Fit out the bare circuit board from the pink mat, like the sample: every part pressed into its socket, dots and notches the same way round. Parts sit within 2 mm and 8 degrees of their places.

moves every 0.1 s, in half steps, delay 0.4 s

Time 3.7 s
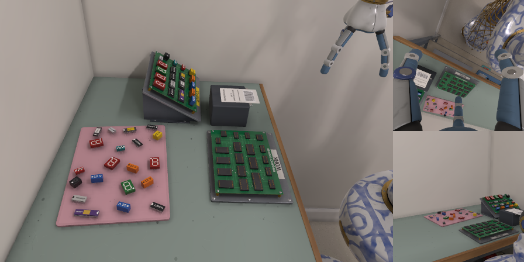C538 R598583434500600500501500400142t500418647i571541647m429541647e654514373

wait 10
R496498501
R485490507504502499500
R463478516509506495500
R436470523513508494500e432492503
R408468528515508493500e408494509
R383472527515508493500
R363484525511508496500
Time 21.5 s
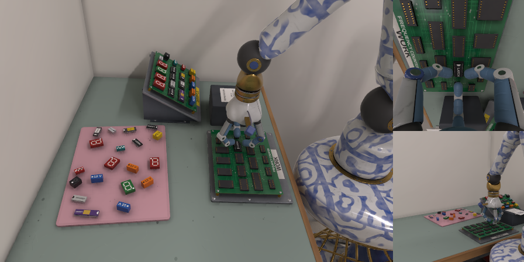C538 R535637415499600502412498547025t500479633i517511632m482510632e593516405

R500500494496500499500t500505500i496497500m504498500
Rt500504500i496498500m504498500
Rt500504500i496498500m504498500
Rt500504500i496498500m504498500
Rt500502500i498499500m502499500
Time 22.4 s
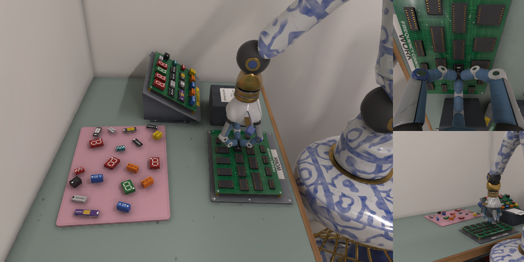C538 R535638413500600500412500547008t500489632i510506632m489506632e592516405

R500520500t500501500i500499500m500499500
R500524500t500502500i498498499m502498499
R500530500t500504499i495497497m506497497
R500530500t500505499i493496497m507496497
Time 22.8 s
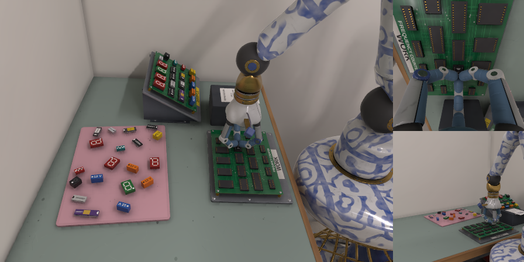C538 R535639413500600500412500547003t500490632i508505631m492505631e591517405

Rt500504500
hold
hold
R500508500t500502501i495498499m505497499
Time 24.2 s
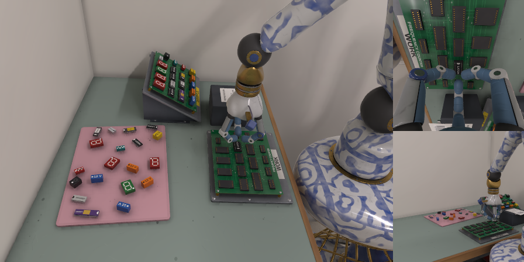C538 R535633413500600500412500547013t500485633i513508633m487507633e596516405

R487490500500484500500t500498500
R474480498500464500500
R453478496500444500500
R436480496500430500500
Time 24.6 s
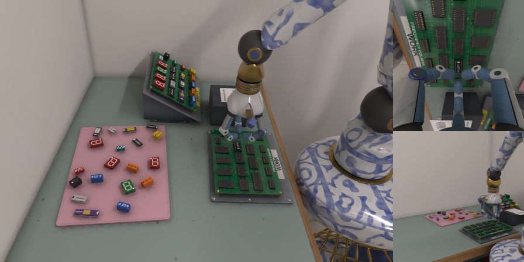C538 R535632413500600500412500547015t500484632i513508633m487508633e597515405

R420484494500418500500
R412488495500410500500
R410494494500408500500
R410496494501410502500
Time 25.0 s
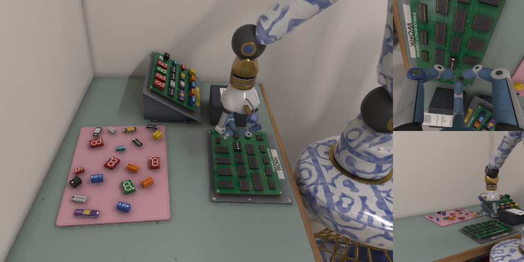C538 R530628413500600500403500524019t500482633i515509633m485509633e594516405

R410498494501408502500
R410500495501408502500
R410504494499408503500
R412506493499408503500
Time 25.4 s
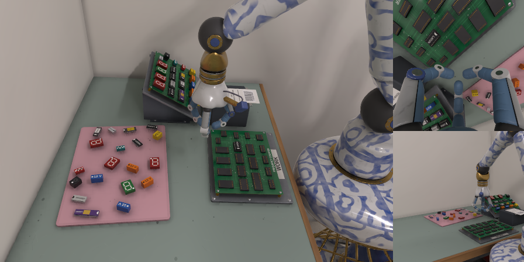C538 R512626412501600500408501461019t500482632i515509633m485509633e581521406

R412508493501408502500
R412510493501410502500
R410516494501408502500
R412522495500410500500
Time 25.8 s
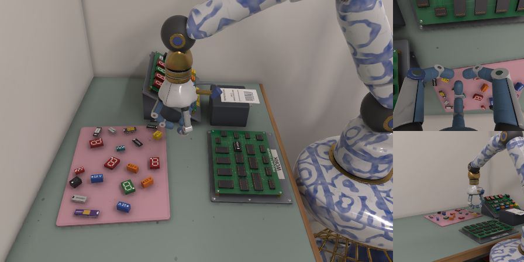C538 R492626410501600500453500412019t500482632i515509633m485509633e567529410

R425528495498418501500
R439532494499430503500
R459530496501446504500
R478528497501462502500
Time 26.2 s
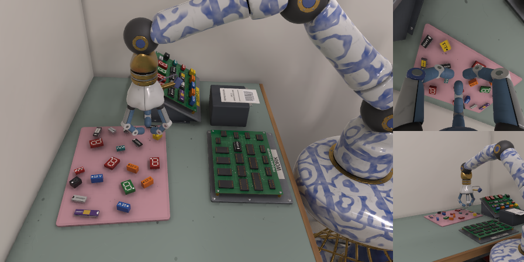C538 R473628409501600500519500402019t500482632i515509633m485509633e552544413

R492516501501480502500
hold
hold
R499500498500500500500
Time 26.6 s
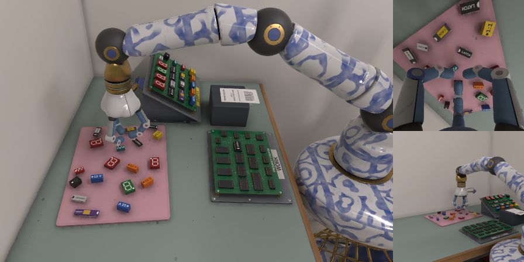C538 R460635408501600500566500425019t500482632i515509633m485509633e541561413

R500500500
hold
R500500500
R497508499498498501500
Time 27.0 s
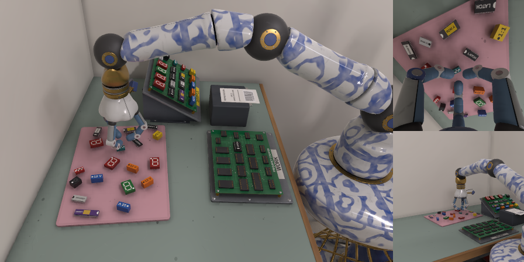C538 R459637408500600500572500431019t500482632i515509633m485509633e540563413

R497518497498494501500
R499522496
R499524498
R500520500
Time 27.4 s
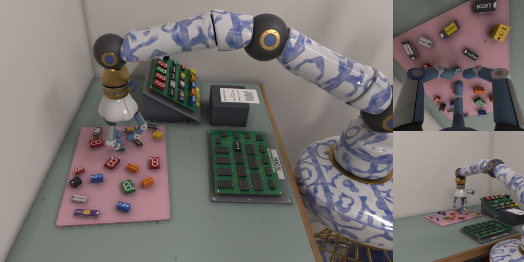C538 R459637408500600500572500431019t500482632i515509633m485509633e540563413

R501514502
R500506500
R500502500
hold
